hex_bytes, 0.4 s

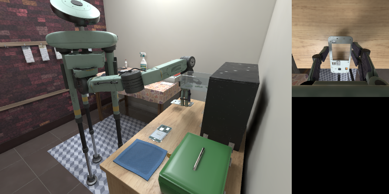R 253 387 823, 7 100 -5, -57 0 -82, 67. Camera 451, -1 39 92, 100 1 0

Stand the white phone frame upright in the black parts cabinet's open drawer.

7FB84E494805B6C8037A0
